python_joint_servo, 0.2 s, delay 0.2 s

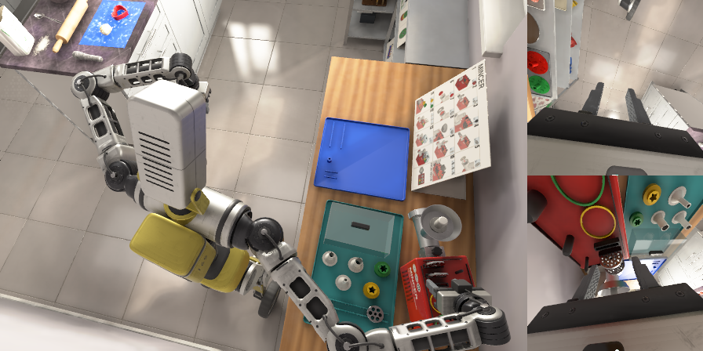R joints 88 121 -79 68 -64 93 -76, 159 -682 1101, 44 22 -87, -44 90 0, 58. L joints 114 52 -98 113 -72 94 -103, 389 204 1125, 0 0 -100, -27 96 0, 40. Torso joints 475. Base. Camera -113 -379 2076, 34 25 -90, 43 -90 -9
right.servo_j([1.534, 2.114, -1.370, 1.189, -1.114, 1.624, -1.325])
right.gripper.move(0.058)
left.servo_j([1.984, 0.913, -1.705, 1.978, -1.263, 1.649, -1.806])
left.gripper.move(0.040)
torso.move(0.475)
base.move(0.000, 0.000, 0.000)

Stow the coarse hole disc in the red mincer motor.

right.servo_j([1.432, 2.268, -1.350, 1.532, -1.283, 1.605, -1.076])
left.servo_j([1.982, 0.913, -1.706, 1.980, -1.265, 1.646, -1.805])
torso.move(0.476)
